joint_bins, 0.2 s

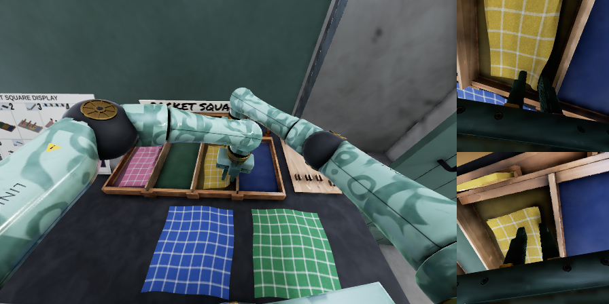R joints 79 9 -63 48 98 -101 75, 641 -80 853, 5 21 -98, -17 -96 -21, 21. L joints 103 -11 -116 70 125 -94 96, 477 -53 850, 5 22 -97, -19 -96 -22, 21. Torso joints 281. Base. Head -8 47. Camera 169 -11 1316, 68 -9 -73, -14 -99 0

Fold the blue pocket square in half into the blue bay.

131 132 129 135 133 120 135 49 133 127 131 129 134 124 130 49 128 128 128 128 128 128
